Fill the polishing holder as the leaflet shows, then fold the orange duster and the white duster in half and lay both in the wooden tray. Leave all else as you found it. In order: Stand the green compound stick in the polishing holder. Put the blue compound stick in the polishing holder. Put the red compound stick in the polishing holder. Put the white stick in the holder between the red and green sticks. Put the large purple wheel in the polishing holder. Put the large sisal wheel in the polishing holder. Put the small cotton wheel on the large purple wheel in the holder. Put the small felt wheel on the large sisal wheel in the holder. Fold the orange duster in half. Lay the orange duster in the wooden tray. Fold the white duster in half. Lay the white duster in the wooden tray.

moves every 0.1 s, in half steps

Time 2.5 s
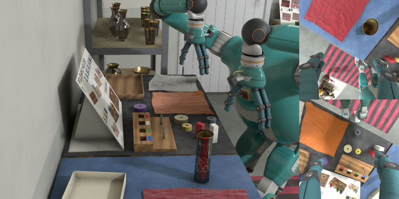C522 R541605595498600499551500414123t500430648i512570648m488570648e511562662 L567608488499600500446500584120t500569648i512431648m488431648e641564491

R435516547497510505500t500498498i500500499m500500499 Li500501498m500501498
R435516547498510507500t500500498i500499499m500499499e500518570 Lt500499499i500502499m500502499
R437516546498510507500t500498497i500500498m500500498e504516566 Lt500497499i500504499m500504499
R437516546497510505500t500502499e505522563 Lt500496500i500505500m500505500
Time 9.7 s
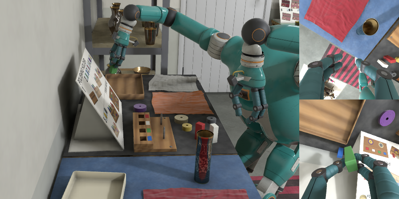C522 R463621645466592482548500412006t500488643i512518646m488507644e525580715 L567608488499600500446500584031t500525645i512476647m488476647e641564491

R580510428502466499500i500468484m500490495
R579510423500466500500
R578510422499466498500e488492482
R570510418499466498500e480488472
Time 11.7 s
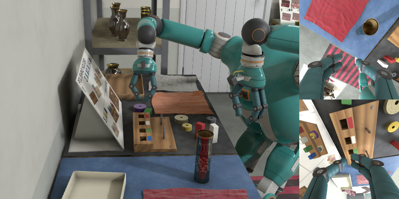C522 R495629569496593463599500489007t500487645i512512646m488512647e503581665 L567608488499600500446500584031t500525645i512476647m488476647e641564491

R505514537496502501500t500496500i500505501m500505500
R505518547494504502500t500495500
R506520549493504501500i500504500m500504500
R507520551493504501500t500496500i500504500m500504500
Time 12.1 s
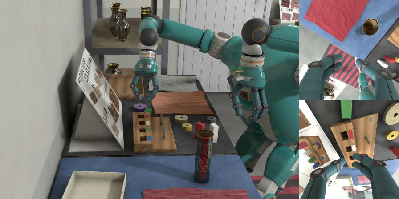C522 R496633580494591458599500486017t500482646i512517647m488517647e504583676 L567608488499600500446500584031t500525645i512476647m488476647e641564491

R506520552494504499500t500497500i500504500m500504500
R506520552494504499500t500495500i500505500m500505500
R507522551494502502500
R506522549494502502500t500495500i500505500m500505500
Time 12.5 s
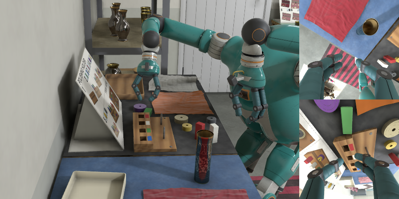C522 R498638591492589454599500483027t500477646i512521647m488522647e508585690 L567608488499600500446500584031t500525645i512476647m488476647e641564491

R506522549494504499500
R507524551494504499500t500495500i500505500m500505500
R506528549494504502500
R505532550494504502500t500495500i500505500m500505500
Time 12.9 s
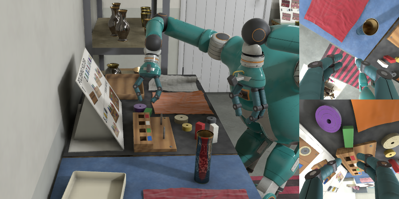C522 R499644601490586451598500480037t500472646i512526647m488526647e514585702 L567608488499600500446500584031t500525645i512476647m488476647e641564491

R505532547494502499500
R505530535496502501500t500497500i500504500m500504500
R504526520t500498500m500502500
R501514507
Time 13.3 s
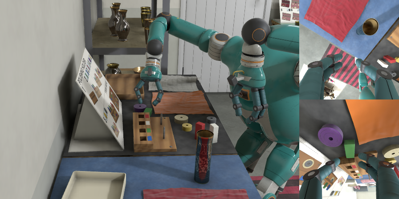C522 R500649608488585448598500479044t500469646i512530647m488530647e519585710 L567608488499600500446500584031t500525645i512476647m488476647e641564491

hold
R500500500
hold
R502504499t500501500i500499500m500499500
R502516493
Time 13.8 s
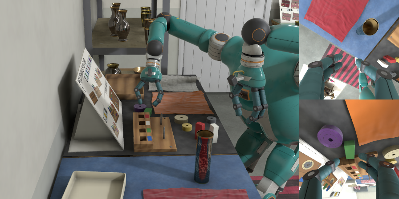C522 R500650608488585448598500479044t500469646i512531647m488530647e519585710 L567608488499600500446500584031t500525645i512476647m488476647e641564491

R503528487500498500500
R502534490t500504499i500497499m500496499
R502534496t500501500i500499500m500499500
R502530499t500504499i500496499m500497499
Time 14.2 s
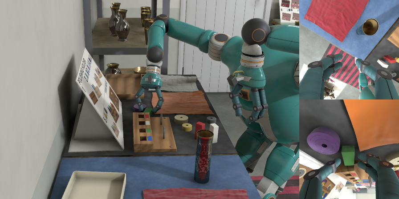C522 R500657606489585449598500480040t500471645i512529646m488528646e517588707 L567608488499600500446500584031t500525645i512476647m488476647e641564491

R502526499t500500501i500499500m500501500
R500516500
Rt500503500i500498501m500497500
Rt500512500i500490502m500489501
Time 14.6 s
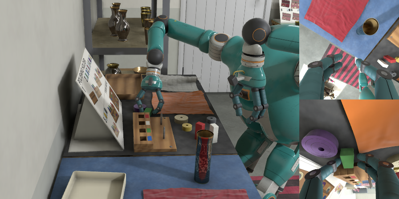C522 R501659606489585448598500480036t500473646i512527645m488527646e516589707 L567608488499600500446500584031t500525645i512476647m488476647e641564491

Rm500489500
Rt500499500i500490501m500494500
Rt500507498i500495499m500494498
Rt500521491i500485495m500484494
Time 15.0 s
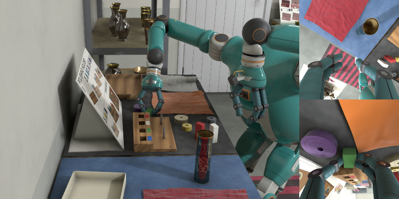C522 R501659606490585448598499480026t500479646i512524646m488520647e516589707 L568608488499600500446500584031t500525645i512476647m488476647e641564491

Rt500533484i500476491m500476490
Rt500533482i500473490m500472488
hold
hold
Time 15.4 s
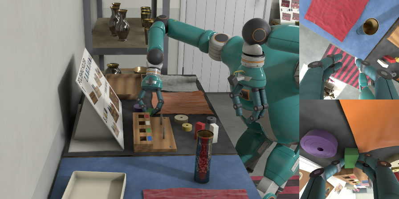C522 R501659606490585448598499480022t500483644i512524646m488521647e516589707 L568608488499600500446500584031t500525645i512476647m488476647e641564491

R494494502
R494480502
R497468500t500529484i500476491m500473489
R500466500t500524489i500481494m500478492
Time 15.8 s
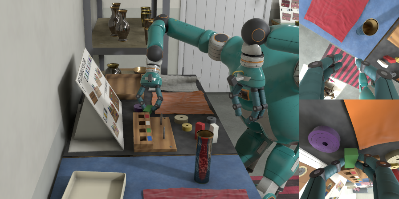C522 R500654606489585448598500480022t500483645i512523646m488521647e517588708 L567608488499600500446500584031t500525645i512476647m488476647e641564491

R500478500
Rt500527486i500478492m500475490
Rt500530484i500475491m500473489
Rt500531482i500474490m500472488
R500498500
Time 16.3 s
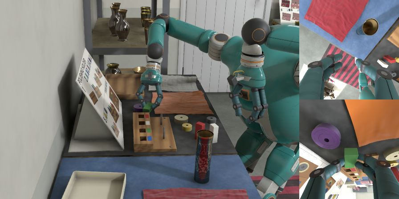C522 R500652606489585448598500480022t500483645i512523646m488521647e517587708 L567608488499600500446500584031t500525645i512476647m488476647e641564491

R500486497502498499500e500488497
R499474496504494499500
R497466487510486497500
R497464477517476496500
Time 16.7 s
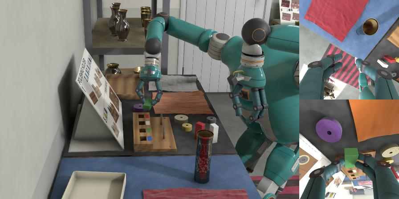C522 R500647604494588453599500487022t500483644i512523646m488521647e516585706 L567608488499600500446500584031t500525645i512476647m488476647e641564491

R498468468522470495500
R498476468523470497500
R498482468523470500500
R498486468523470500500
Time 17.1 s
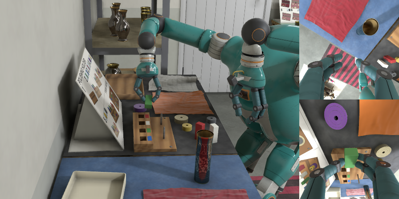C522 R500642598505595468599498510022t500483644i512523646m488521647e509585692 L567608488499600500446500584031t500525645i512476647m488476647e641564491

R498490468524470501500
R498490468522472502500
R498492468524472504500
R498494468522470505500
